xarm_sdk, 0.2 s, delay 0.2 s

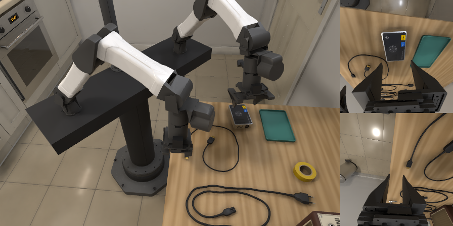R 474 -142 60, 12 -18 -97, 72 69 -4, 34. L 524 164 90, 23 -13 -96, 61 79 4, 75. Camera 780 -448 681, -51 47 -72, 69 72 -2
right.set_servo_cartesian([474.2, -142.3, 60.4, -177.7, 12.6, 134.3])
right.set_gripper_position(385)
left.set_servo_cartesian([524.3, 164.0, 89.7, 177.4, 15.3, 141.6])
left.set_gripper_position(850)

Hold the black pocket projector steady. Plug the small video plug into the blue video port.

right.set_servo_cartesian([487.4, -121.4, 37.2, -178.2, 14.2, 129.2])
left.set_servo_cartesian([550.6, 133.1, 67.3, 176.8, 16.6, 138.3])
